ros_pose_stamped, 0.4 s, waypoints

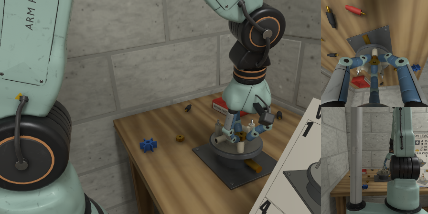R 378 69 108, 5 18 -98, -80 60 7, 19, tips 0 -17 145, 15 9 145, -16 8 147. Base. Camera 119 -375 421, 16 89 -42, 97 -21 -9
pose: {position: {x: 0.3780, y: 0.0686, z: 0.1078}, orientation: {x: -0.443, y: 0.891, z: 0.072, w: 0.063}}
gripper: {position: 0.0190}
thumb: {thumb_x: 0.0000, thumb_y: -0.0173, thumb_z: 0.1450}
index: {index_x: 0.0147, index_y: 0.0092, index_z: 0.1448}
middle: {middle_x: -0.0158, middle_y: 0.0084, middle_z: 0.1466}
base: {forward: 0.0000, left: 0.0000, turn_left: 0.000}

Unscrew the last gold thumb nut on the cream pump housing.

pose: {position: {x: 0.3775, y: 0.0696, z: 0.1079}, orientation: {x: -0.566, y: 0.819, z: 0.063, w: 0.072}}
gripper: {position: 0.0043}
thumb: {thumb_x: 0.0000, thumb_y: -0.0048, thumb_z: 0.1394}
index: {index_x: -0.0006, index_y: -0.0019, index_z: 0.1361}
middle: {middle_x: 0.0045, middle_y: 0.0003, middle_z: 0.1348}
base: {forward: -0.0002, left: -0.0002, turn_left: 0.000}
